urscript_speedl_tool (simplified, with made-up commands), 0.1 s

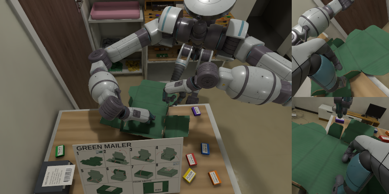R -18 804 463, 4 96 28, 99 0 -15, 27, tips 24 25 133, 25 90 135, 9 55 93. L 139 695 502, -2 100 -8, 97 0 -22, 9, tips 22 -37 152, 24 -79 153, 9 -54 91. Base. Camera 818, 1 79 61, 100 -1 0

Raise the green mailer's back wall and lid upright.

right: speedl(in_tool([0.000, 0.000, 0.000, 0.00, 0.00, 0.00]), a=5)
right: rq_move(178)
right: set_thumb([0.000, 0.000, 0.000])
right: set_index([0.000, 0.010, 0.000])
right: set_middle([0.000, 0.000, 0.000])
left: speedl(in_tool([0.013, -0.024, 0.023, 0.00, 0.00, 0.00]), a=5)
left: rq_move(233)
left: set_thumb([0.003, -0.010, -0.002])
left: set_index([0.000, 0.000, 0.000])
left: set_middle([0.000, 0.000, 0.000])
set_base([0.000, 0.000, 0.00])
